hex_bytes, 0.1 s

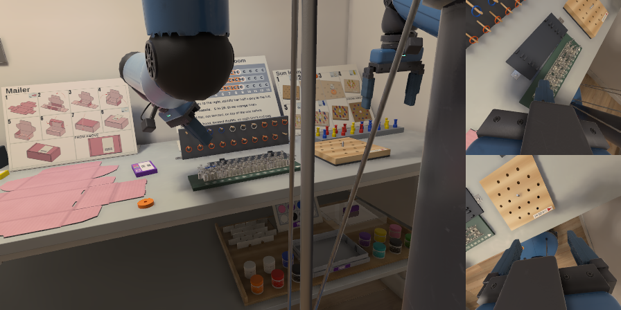R 374 87 649, 1 99 14, 100 0 -2, 94. L -82 144 653, 56 79 24, 65 -24 -73, 0. Base. Camera 250, -2 28 96, 100 8 0

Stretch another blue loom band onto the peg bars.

8008008008008008000008517A37E785A7EF650FFF800800800
